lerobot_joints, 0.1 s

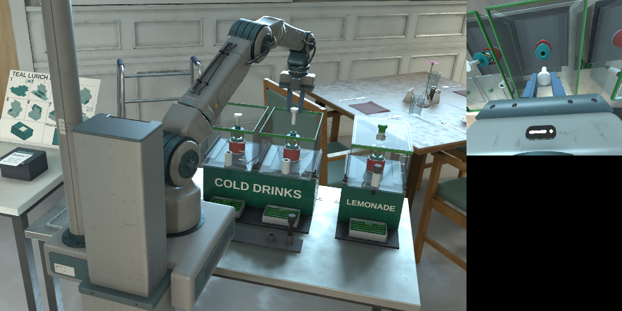R joints 18 51 7 56 -5 74 -13, 703 -167 1075, 0 1 -100, 2 -100 -1, 26. Torso joints 598. Base. Camera -857 -427 1620, 87 26 -42, 30 -95 3
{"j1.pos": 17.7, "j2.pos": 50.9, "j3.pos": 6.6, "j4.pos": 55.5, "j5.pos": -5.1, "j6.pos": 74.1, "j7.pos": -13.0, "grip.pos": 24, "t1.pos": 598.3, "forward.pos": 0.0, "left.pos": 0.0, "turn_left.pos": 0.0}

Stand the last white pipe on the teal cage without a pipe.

{"j1.pos": 16.8, "j2.pos": 56.8, "j3.pos": 6.9, "j4.pos": 46.5, "j5.pos": -5.3, "j6.pos": 76.8, "j7.pos": -14.3, "grip.pos": 0, "t1.pos": 598.4, "forward.pos": 0.0, "left.pos": 0.0, "turn_left.pos": 0.0}
